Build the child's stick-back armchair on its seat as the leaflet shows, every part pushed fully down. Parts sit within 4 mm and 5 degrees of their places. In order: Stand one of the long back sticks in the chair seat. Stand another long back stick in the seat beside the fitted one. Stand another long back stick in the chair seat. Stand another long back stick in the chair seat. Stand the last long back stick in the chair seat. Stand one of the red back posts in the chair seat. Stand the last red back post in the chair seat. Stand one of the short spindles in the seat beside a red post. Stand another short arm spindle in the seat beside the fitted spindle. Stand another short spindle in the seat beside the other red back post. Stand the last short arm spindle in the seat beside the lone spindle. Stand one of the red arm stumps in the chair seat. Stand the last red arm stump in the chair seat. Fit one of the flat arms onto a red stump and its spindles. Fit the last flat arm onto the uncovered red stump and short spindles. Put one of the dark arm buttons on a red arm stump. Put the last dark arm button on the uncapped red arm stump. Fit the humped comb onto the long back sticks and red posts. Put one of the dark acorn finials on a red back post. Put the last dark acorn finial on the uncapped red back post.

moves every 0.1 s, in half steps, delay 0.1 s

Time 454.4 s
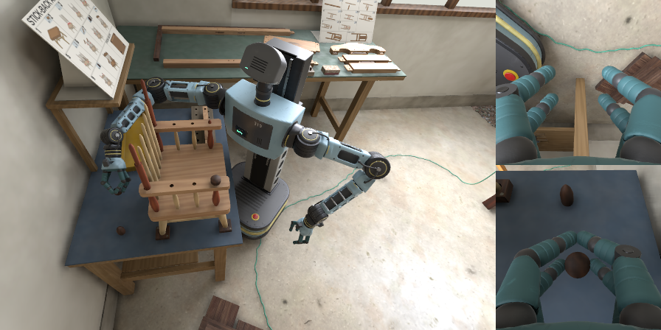C550 R389720393511564424401499485000t519492630i519505630m481520631r481478631e415674501 L591785375480598497517500402049t519533631i519467631m481467631r481533631e645672400

R555468638501486499500
R559462634501488499500
R565458628501490499500
R571452623500492497500e575472607
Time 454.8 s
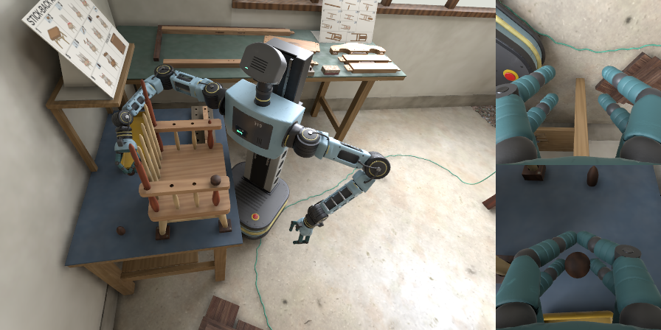C550 R398715415516564425402499478000t519492630i519505630m481520631r481478631e422669522 L591785375480598497517500402049t519533631i519467631m481467631r481533631e645672400

R578446616500492497500e586478601
R583438606500492497500
R589430595500492497500
R595420578501492499500
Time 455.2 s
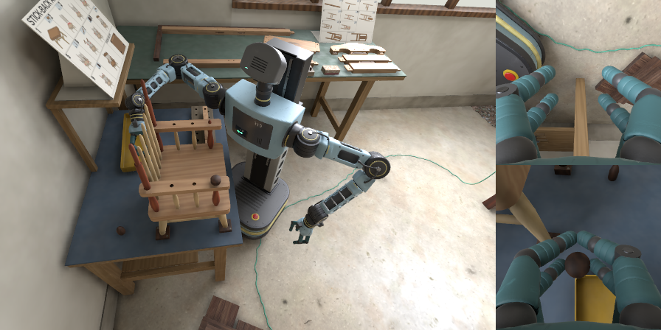C550 R410706434518564426403499475000t519492630i519505630m481520631r481478631e436665539 L591785375480598496517500402049t519533631i519467631m481467631r481533631e645673400

R597408563501490499500
R596398547501490499500
R591390536500488497500
R585384527500488497500
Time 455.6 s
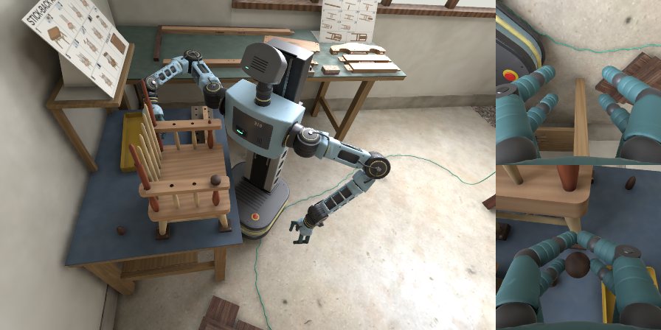C550 R425691444521565427404499472000t519492630i519505630m481520631r481478631e451663550 L591785375480598496517500402049t519533631i519467631m481467631r481533631e645673400

R581380520500486497500
R579378511500484497500
R582378503500482497500
R588382492499480499500
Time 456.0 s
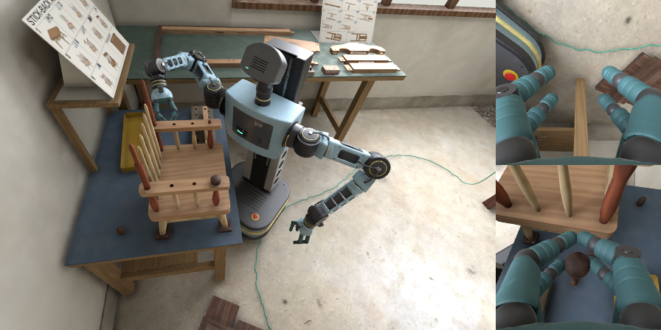C550 R439671447526565428406499465000t519492630i519505630m481520631r481478631e454664551 L591785375480598496517500402049t519533631i519467631m481467631r481533631e645673400

R596390479499480499500e421494453
R602400465499478499500e396490427
R606408456499476499500
R609416447497476497500
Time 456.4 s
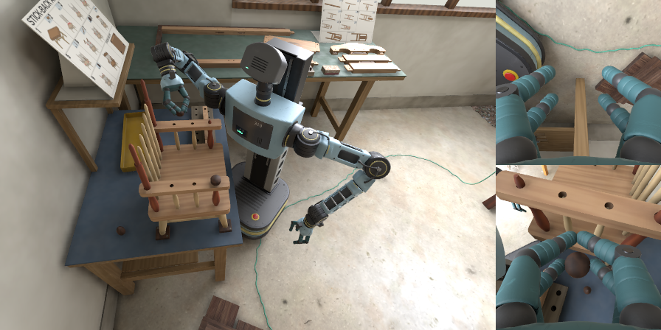C550 R454654444533566432410499456000t519492630i519505630m481520631r481478631e443662545 L591785375480598496517500402049t519533631i519467631m481467631r481533631e645672400

R611422443497474497500e354502302
R608434440497476497500e382490282
R602444443499476496500
R590464449499480499500
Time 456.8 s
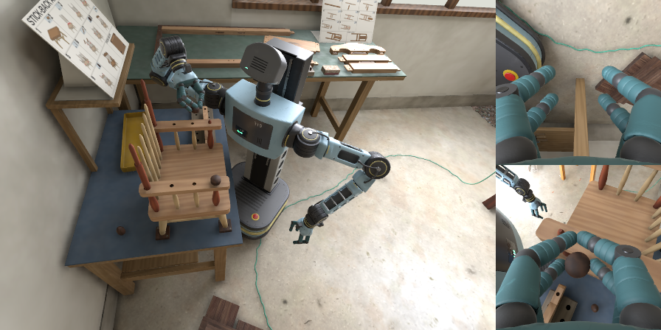C550 R472642435542565437417499444000t519492630i519505630m481520631r481478631e420662517 L591785375480598497517500402049t519533631i519467631m481467631r481533631e645673400

R575484460499482499500
R550512475
R529532487
R512532495
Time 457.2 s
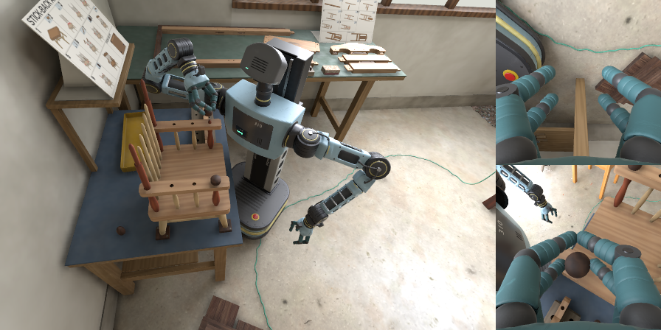C550 R483640428547565441422499437000t519492630i519505630m481520631r481478631e415658495 L591785374480598497517500401049t519533631i519467631m481467631r481533631e645673400

R504520502499498499500
hold
hold
hold
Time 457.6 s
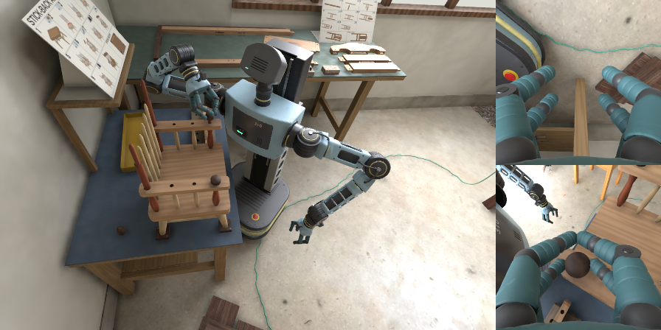C550 R484644428548565441423500436000t519492630i519505630m481520631r481478631e415660497 L591785374480598497517500402049t519533631i519467631m481467631r481533631e645673400

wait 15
R499504499
R497510497
R499512499
R499510501
R500508503
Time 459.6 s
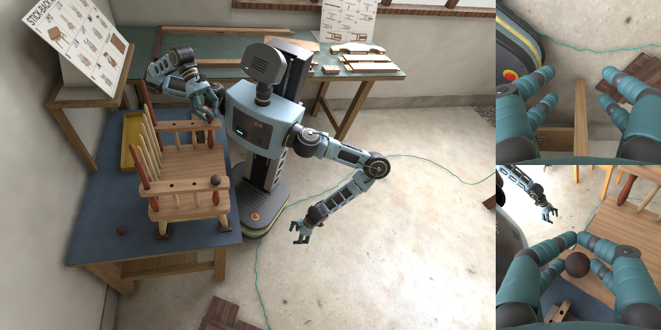C550 R484645427548565441423500436000t519492630i519505630m481520631r481478631e415660497 L591785374480598497517500402049t519533631i519467631m481467631r481533631e645673400

R500506503
R499508501
R499506501
R500508503
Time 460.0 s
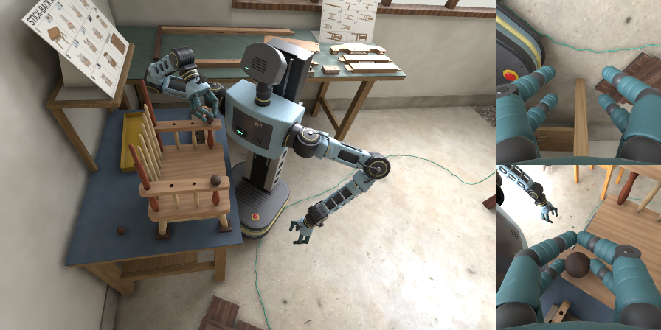C550 R484646427548565441423500436000t519492630i519505630m481520631r481478631e415661499 L591785374480598497517500402049t519533631i519467631m481467631r481533631e645673400

R501506501
R501508501
R501508501
R500510503
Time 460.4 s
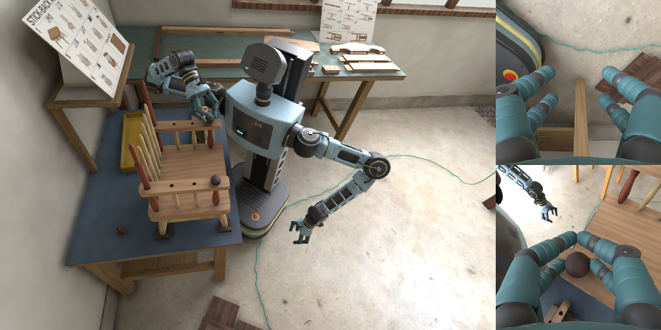C550 R484647427548565441423500436000t519492630i519505630m481520631r481478631e415662499 L591785374480598497517500402049t519533631i519467631m481467631r481533631e645673400

R500510503
hold
hold
hold
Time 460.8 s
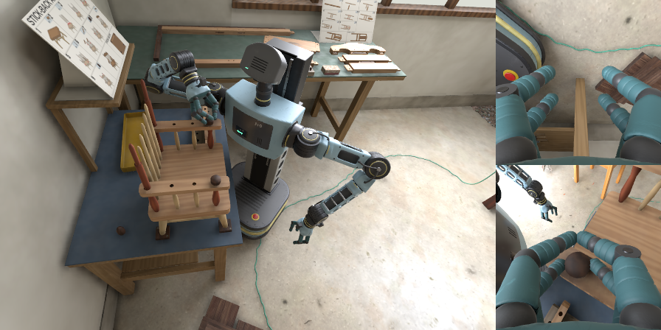C550 R484649427548565441423500436000t519492630i519505630m481520631r481478631e415662501 L591785374480598497517500402049t519533631i519467631m481467631r481533631e645673400

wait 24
Rt500499500i500500499m500497499r500503499
Rt500490501i500511501m500504500r500498500
Rt500479501i500523501m500511500r500492500
Rt500478500i500526501m500512500r500490500
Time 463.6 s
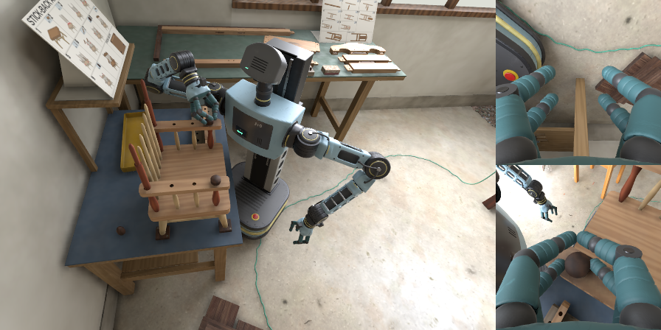C550 R484649427548565441423500436002t519489631i519507630m481521631r481477631e415662501 L591785374480598497517500402049t519533631i519467631m481467631r481533631e645673400

Rt500485500
hold
hold
hold
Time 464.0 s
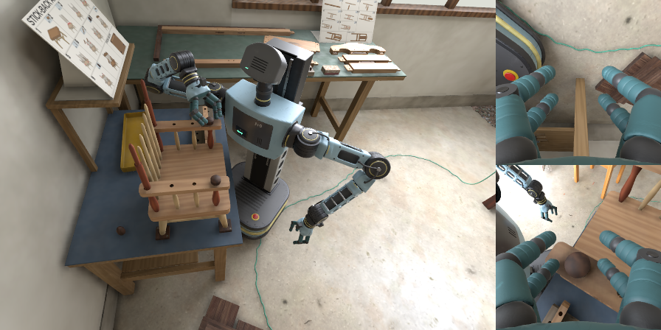C550 R484649427548565441423500436048t519468631i519532631m481532631r481468631e415662501 L591785374480598497517500402049t519533631i519467631m481467631r481533631e645673400

R500490506
R495472510
R491456514
R490448515
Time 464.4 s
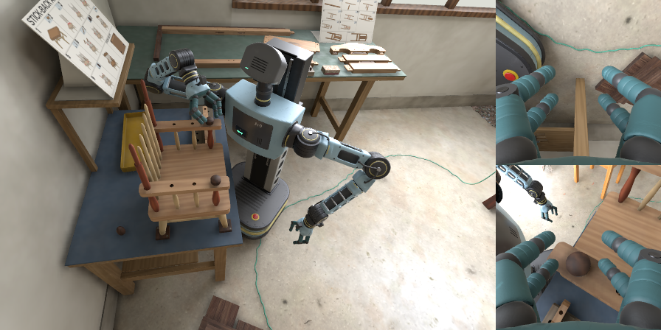C550 R483647428548565441423500436050t519467631i519533631m481533631r481467631e415662500 L591785374480598497517500402049t519533631i519467631m481467631r481533631e645673400

R492456512
hold
R498488504
hold
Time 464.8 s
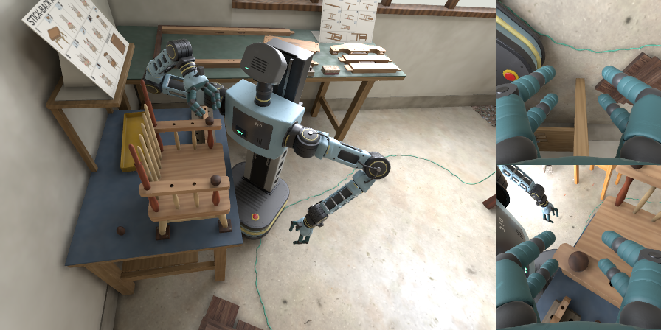C550 R482640430548565441423500436050t519467631i519533631m481533631r481467631e415659497 L591785374480598497517500402049t519533631i519467631m481467631r481533631e645673400

hold
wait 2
R500496503e501494504 L500494500
R500488503e500486506 L500488500e501490501
R500478503e501476504 L500478500e501480501
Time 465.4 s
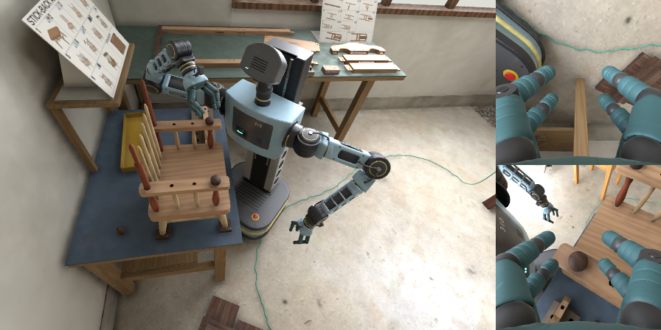C550 R482640430548565441423500436050t519467631i519533631m481533631r481467631e415659497 L591785374480598497517500402049t519533631i519467631m481467631r481533631e645672400

R501468501e500466503 L501466501e500468500
R501458501e500458503 L501456501e499456499
R501446501e500448497 L500446503e501448501
R500440503e500446492 L500440500e503448509
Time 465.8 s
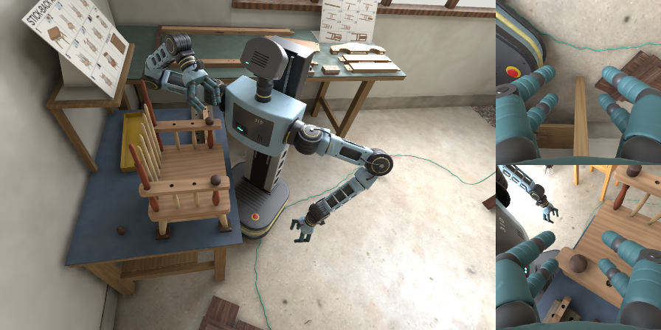C550 R482634430548565441423500436050t519467631i519533631m481533631r481467631e415654498 L591779374480598497517500402049t519533631i519467631m481467631r481533631e645668400

R500442503e500448492 L500442500e504450510
R500446503e499452493 L500446500e503452509
R501446501e500448497 L500446500e500448503
R501448501e499450501 L499448501e499448499
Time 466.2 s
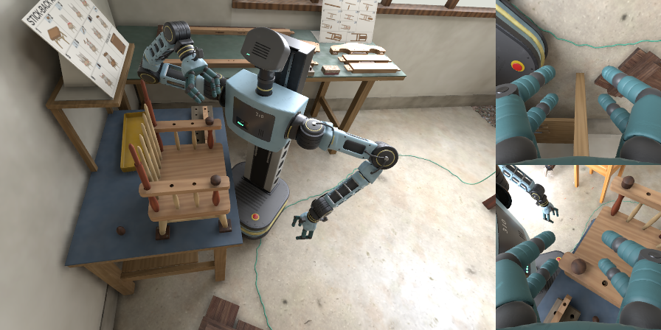C550 R482625430548565441423500436050t519467631i519533631m481533631r481467631e415646496 L591770374480598497517500401049t519533631i519467631m481467631r481533631e645660402

R501444501e500446500 L501444501e500444500
R500450503e500452500 L501450501e500450500
R500454503e500454503 L501454501e500454500
R500452503e499452501 L499452501e500454500
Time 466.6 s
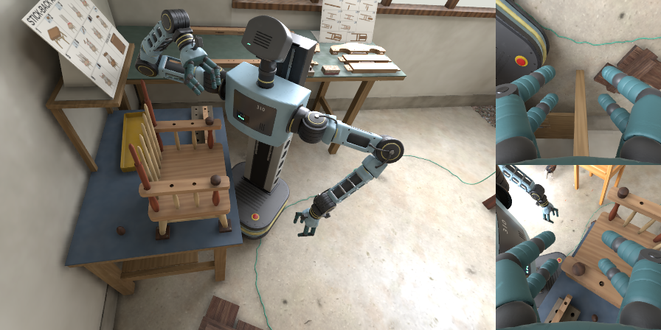C550 R482616430548565441423500436050t519467631i519533631m481533631r481467631e415637496 L591761374480598497517500401049t519533631i519467631m481467631r481533631e645651402

R500446500e500446500 L499446501e500448500
R500448500e500448500 L500448500e499448499
R501446501e500448500 L501446501e500446500
R500450503e500452500 L501450501e500450500
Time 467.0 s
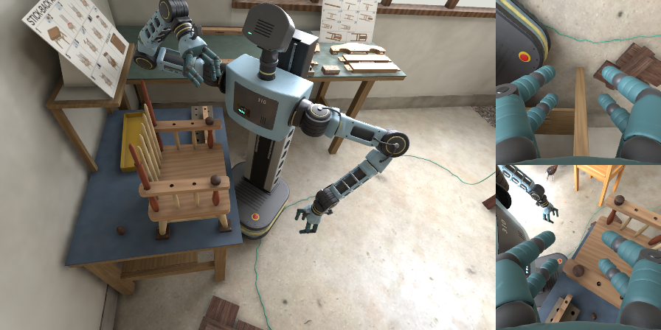C550 R482608430548565441423500436050t519467631i519533631m481533631r481467631e415629496 L591753374480598497517500402049t519533631i519467631m481467631r481533631e645643402

R500452503e500454503 L500452503e500452500
R500458503e500458503 L499456501e499456499
R500456503e499456501 L500454500e499456499
R500448503e500450500 L500448500e500450500
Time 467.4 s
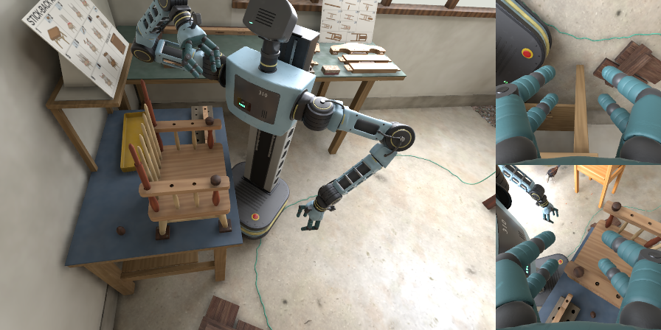C550 R482601430548565441423500436050t519467631i519533631m481533631r481467631e415621496 L591746375480598497517500402049t519533631i519467631m481467631r481533631e645635402

R501450501e500450500 L500450500e500450500
R501450501e500450500 L500450503e500450500
R501452501e500452500 L500452500e499452499
R500450503e500452500 L501452501e499452499
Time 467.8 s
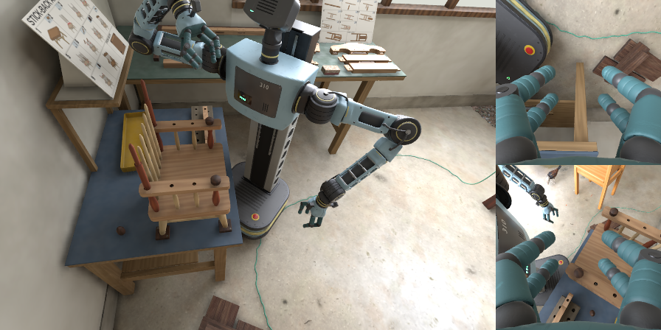C550 R482592430548565441423500436050t519467631i519533631m481533631r481467631e415613496 L591737374480598497517500402049t519533631i519467631m481467631r481533631e645627402

R500452503e500454500 L501452501e500452500
R500452503e500456500 L501452501e499454501
R500458503e500458500 L500456500e500458500
R500456503e500456500 L499456501e500456500
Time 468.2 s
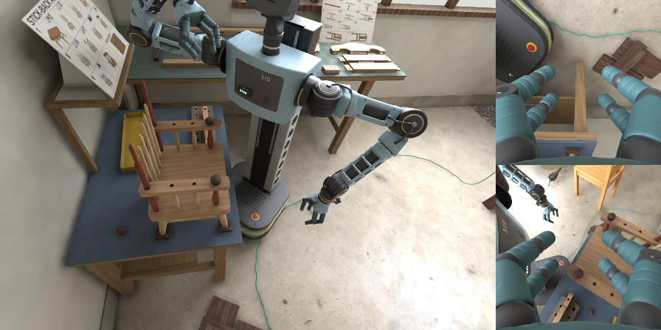C550 R482585430548565441423500436050t519467631i519533631m481533631r481467631e415605496 L591730374480598496517500401049t519533631i519467631m481467631r481533631e645619402

R501454501e499454501 L499454501e499454499
R501448501e500448503 L500448503e499448499
R500450503e500450503 L501450501e500448500
R500448503e501448501 L501448501e500448500
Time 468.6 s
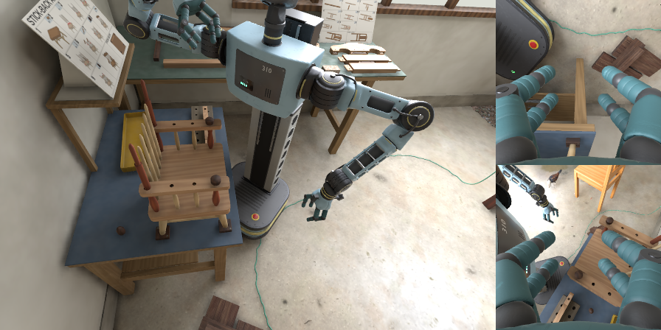C550 R482577430548565441423500436050t519467631i519533631m481533631r481467631e415598496 L591722374480598497517500402049t519533631i519467631m481467631r481533631e645612402

R500452503e500454500 L500452500e500454500
R500454503e500456500 L500454503e500456500
R500458503e500458500 L500458500e500458500
R501464501e500460508 L501464501e497458491
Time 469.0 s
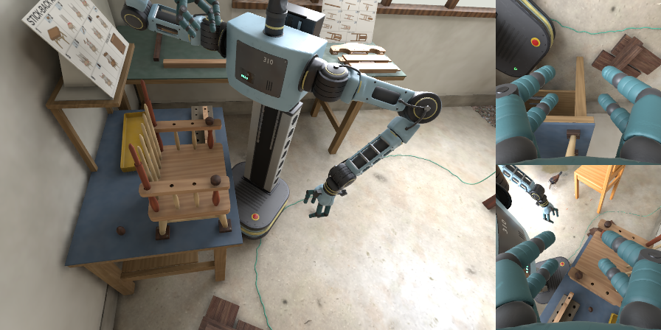C550 R482569430548565441423500436050t519467631i519533631m481533631r481467631e415590496 L591714374480598497517500402049t519533631i519467631m481467631r481533631e645604402

R501472501e500466511 L500472500e495466488
Le497478491
R500492503
L500496503
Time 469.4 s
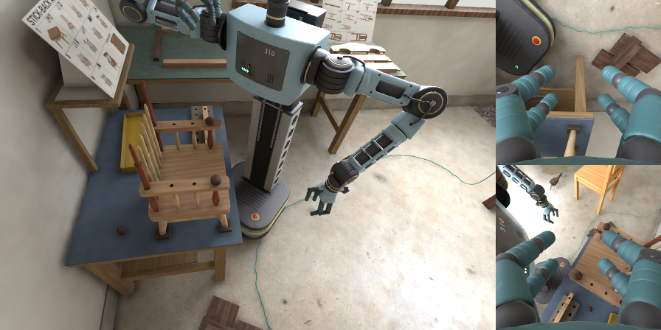C550 R482565430548565441423500436050t519467631i519533631m481533631r481467631e415584498 L591710374480598497517500401049t519533631i519467631m481467631r481533631e645598400

hold
hold
hold
R472502505506514503500i500499500m500499500r500501500
R438506506511528506500
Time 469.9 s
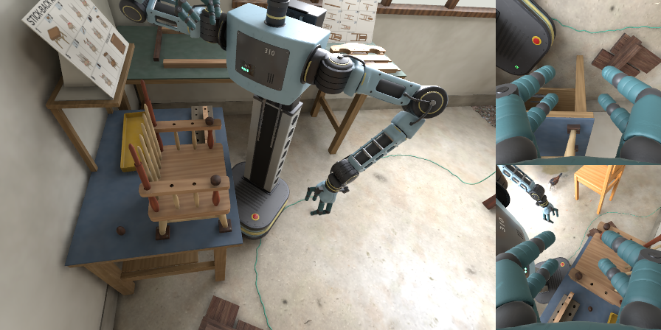C550 R482565430548565441423500436050t519467631i519533631m481533631r481467631e415584498 L591710374480598497517500402049t519533631i519467631m481467631r481533631e645598400

R401514511518546511500
R378522516522558512500t500501500
R366526521525568512500
R362528528527572511500
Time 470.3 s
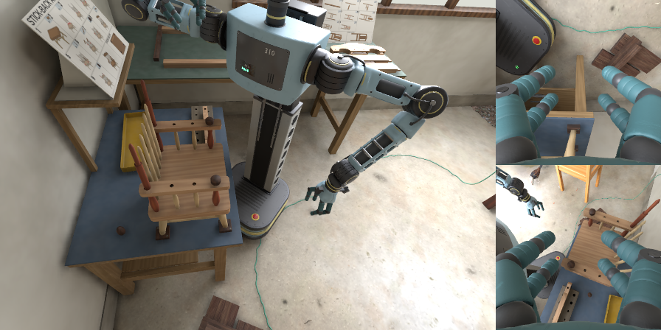C550 R469567431533571438412501453049t519467631i519533631m481532631r481468631e416584504 L591710374479598497517500402049t519533631i519467631m481467631r481533631e645598400

R363530532524576508500
R364532536524578505500
R368538538523580504500
R371544538523580501500
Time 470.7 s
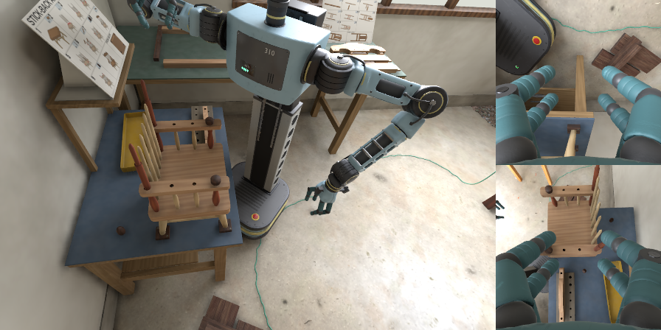C550 R446572435506580441400501492048t519468631i519532631m481532631r481468631e418585512 L591710374479598497517500402049t519533631i519467631m481467631r481533631e645598400

R380558535521580499500
R390574532519582496500
R406592525517582495500
R424608519516582493500
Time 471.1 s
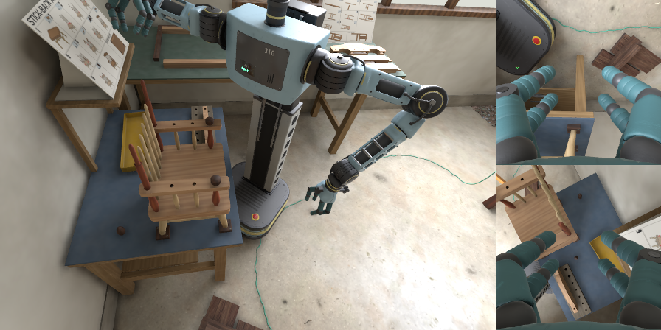C550 R425581440483587454407501536048t519468631i519532631m481532631r481468631e421587519 L591710375480598497517500402049t519533631i519467631m481467631r481533631e645598400

R449622512514580492500
R469632507513580491500
R486638505510580490500
R498642504509580489500
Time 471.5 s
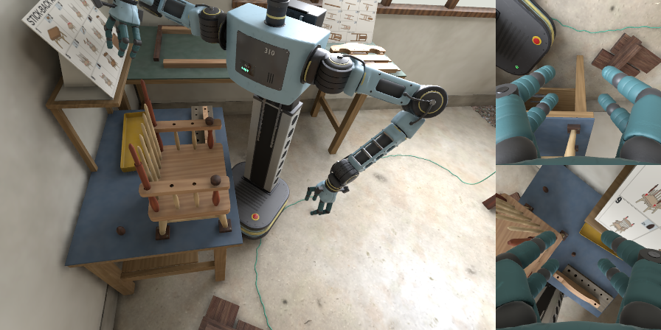C550 R414600443471591472432501573048t519468631i519532631m481532631r481468631e424589524 L591710375480598497517500402049t519533631i519467631m481467631r481533631e645598400

R507644504506580489500
R515644508506580489500
R519644512503578489500
R525644518502578490500
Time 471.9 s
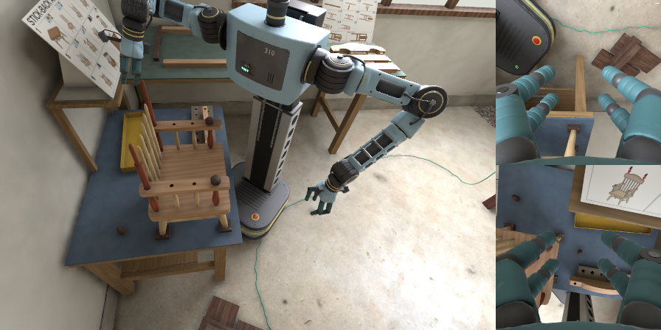C550 R414624444469594490471500596048t519468631i519532631m481532631r481468631e423591523 L591710374480598497517500402049t519533631i519467631m481467631r481533631e645598401

R526642525500576492500
R529640531500574492500
R531638536499572493500
R535636541497570494500
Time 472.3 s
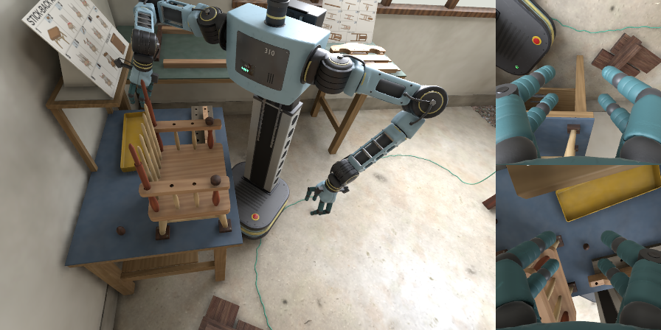C550 R418648447473596504514500599048t519468631i519532631m481532631r481468631e422594520 L591710374480598497517500402049t519533631i519467631m481467631r481533631e645598401

R541632550499570499500
R546628555499568501500
R556622563501566504500
R563614567504562504500
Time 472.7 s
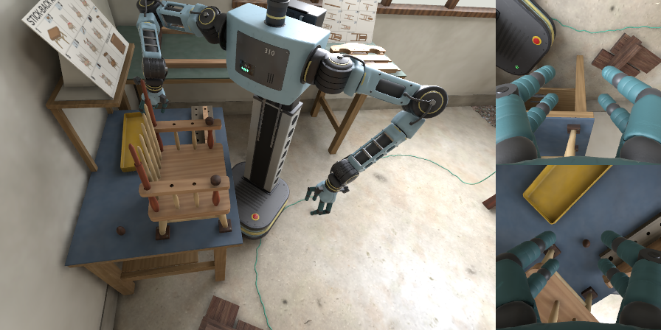C550 R424670455478597514552500586048t519468631i519532631m481532631r481468631e421598520 L591710374480598497517500402049t519533631i519467631m481467631r481533631e645598401

R575602572507560507500e498534483
R585592574510558507500e497538479
R596576574515556510500
R608564575519554512500
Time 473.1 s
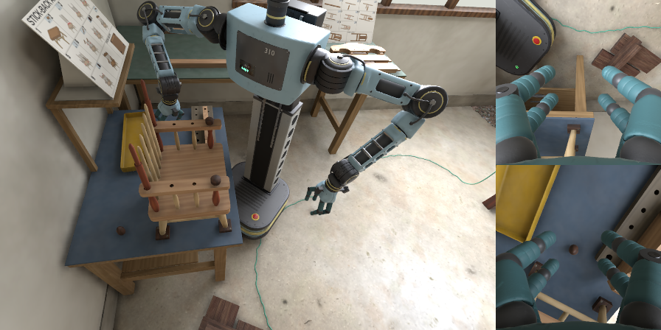C550 R435688466481595524578500563048t519468631i519532631m481532631r481468631e421604518 L591710375480598497517500402049t519533631i519467631m481467631r481533631e645598400

R618550573526552514500
R623538571532550514500
R625524567539546513500
R621514562541542511500
